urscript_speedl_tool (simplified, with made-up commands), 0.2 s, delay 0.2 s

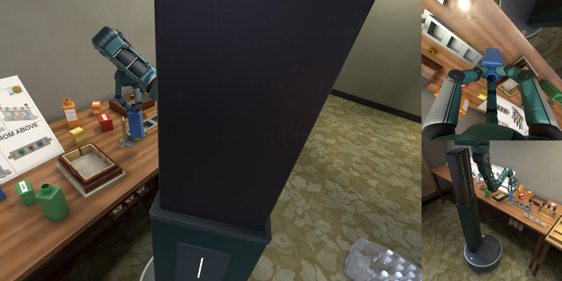R -226 430 717, 3 100 -2, -38 0 -92, 18, tips 0 -17 152, 15 9 152, -15 9 152. Base. Camera 634, 7 61 79, 99 -12 0

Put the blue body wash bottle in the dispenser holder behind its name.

speedl(in_tool([-0.169, -0.145, 0.012, -0.04, -0.10, 1.38]), a=5)
rq_move(250)
set_thumb([0.000, 0.000, 0.000])
set_index([0.000, 0.000, 0.000])
set_middle([0.000, 0.000, 0.000])
set_base([0.000, 0.000, 0.00])
